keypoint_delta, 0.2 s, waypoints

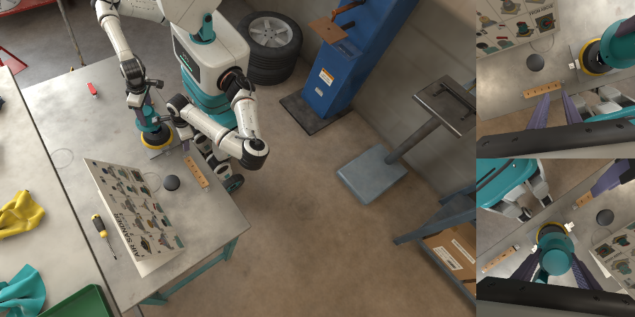R -299 1007 717, -1 100 0, -14 0 -99, 71. L -134 1036 601, 0 100 0, -43 0 90, 31. Base. Camera 1203, 7 88 46, 100 -8 0

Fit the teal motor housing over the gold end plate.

R534518504524500482476500518 L500499500 B500500499
